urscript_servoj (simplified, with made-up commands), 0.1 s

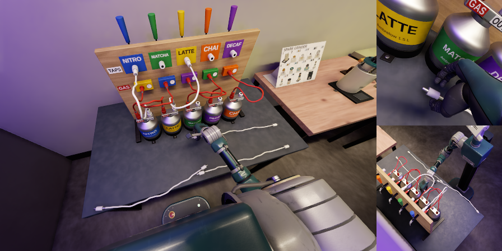R joints -5 21 -10 107 10 -59 27, 479 -179 27, 4 13 -99, 99 -13 3, 32, tips 15 24 124, 24 71 125, 7 70 125, -10 40 66, -22 39 59. Torso joints 732. Base. Head -16 56. Camera 120 -23 721, 54 -15 -83, -28 -96 0
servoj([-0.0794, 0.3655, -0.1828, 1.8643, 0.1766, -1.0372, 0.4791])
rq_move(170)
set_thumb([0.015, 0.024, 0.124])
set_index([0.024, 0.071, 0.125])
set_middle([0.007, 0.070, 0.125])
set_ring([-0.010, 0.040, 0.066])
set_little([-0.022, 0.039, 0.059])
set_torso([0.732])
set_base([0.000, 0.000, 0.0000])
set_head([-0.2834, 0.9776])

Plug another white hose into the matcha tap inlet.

servoj([-0.0854, 0.3618, -0.1849, 1.8459, 0.1707, -1.0136, 0.4771])
rq_move(184)
set_thumb([0.015, 0.026, 0.124])
set_index([0.024, 0.067, 0.125])
set_middle([0.007, 0.066, 0.126])
set_ring([-0.010, 0.040, 0.065])
set_little([-0.022, 0.039, 0.060])
set_base([0.000, 0.000, 0.0001])
